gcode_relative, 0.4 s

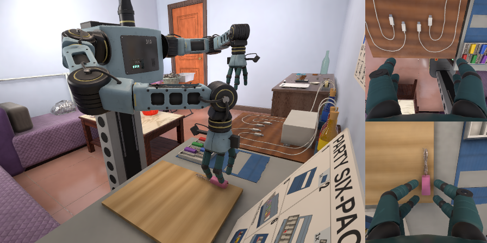R 546 -165 814, 0 0 -100, 4 100 0, 28, tips 19 -22 131, 19 22 131, -19 22 131, -19 -22 131. L 426 277 986, 0 0 -100, 0 -100 0, 112, tips 19 66 131, 19 -66 131, -19 -66 131, -19 66 131. Base. Camera 743 -597 1140, -55 76 -34, 82 57 -5

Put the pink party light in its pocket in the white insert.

T1 G91 G1 X-1.2 Y-0.7 Z-19.8 A0.0 B0.0 C0.0 S20.2
T1 M100 (thumb) 0.0 4.7 0.0
T1 M100 (index) 0.0 -5.1 0.0
T1 M100 (middle) 0.0 -4.1 0.1
T1 M100 (ring) 0.0 5.1 0.1
